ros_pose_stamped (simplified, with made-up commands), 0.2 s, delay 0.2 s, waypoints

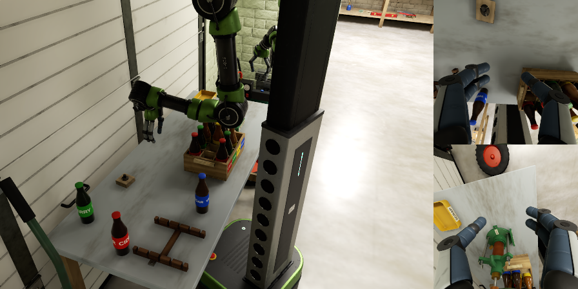R 446 -580 243, 0 0 -100, -97 -24 0, 68, tips 0 -43 145, 12 42 147, -12 42 147. L 357 277 237, 0 0 -100, 36 -93 0, 54, tips 0 36 146, 12 -35 146, -12 -35 146. Base. Camera -654 1039 1040, 54 -62 -56, -74 -67 2
right_pose: {position: {x: 0.4464, y: -0.5799, z: 0.2427}, orientation: {x: 0.786, y: -0.618, z: -0.001, w: 0.001}}
right_gripper: {position: 0.0679}
right_thumb: {thumb_x: 0.0000, thumb_y: -0.0429, thumb_z: 0.1454}
right_index: {index_x: 0.0115, index_y: 0.0421, index_z: 0.1469}
right_middle: {middle_x: -0.0115, middle_y: 0.0421, middle_z: 0.1469}
left_pose: {position: {x: 0.3569, y: 0.2771, z: 0.2367}, orientation: {x: 0.983, y: 0.183, z: 0.000, w: 0.002}}
left_gripper: {position: 0.0536}
left_thumb: {thumb_x: 0.0000, thumb_y: 0.0358, thumb_z: 0.1458}
left_index: {index_x: 0.0115, index_y: -0.0348, index_z: 0.1464}
left_middle: {middle_x: -0.0115, middle_y: -0.0350, middle_z: 0.1464}
base: {forward: 0.0000, left: 0.0000, turn_left: 0.000}

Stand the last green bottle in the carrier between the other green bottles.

right_pose: {position: {x: 0.4462, y: -0.5797, z: 0.2430}, orientation: {x: 0.790, y: -0.614, z: -0.001, w: 0.000}}
right_gripper: {position: 0.0680}
right_thumb: {thumb_x: 0.0000, thumb_y: -0.0432, thumb_z: 0.1454}
right_index: {index_x: 0.0115, index_y: 0.0425, index_z: 0.1469}
right_middle: {middle_x: -0.0115, middle_y: 0.0425, middle_z: 0.1469}
left_pose: {position: {x: 0.3720, y: 0.4188, z: 0.2362}, orientation: {x: 0.946, y: 0.326, z: -0.002, w: -0.002}}
left_gripper: {position: 0.0535}
left_thumb: {thumb_x: 0.0000, thumb_y: 0.0361, thumb_z: 0.1449}
left_index: {index_x: 0.0115, index_y: -0.0345, index_z: 0.1464}
left_middle: {middle_x: -0.0115, middle_y: -0.0357, middle_z: 0.1463}
base: {forward: 0.0002, left: 0.0000, turn_left: 0.000}
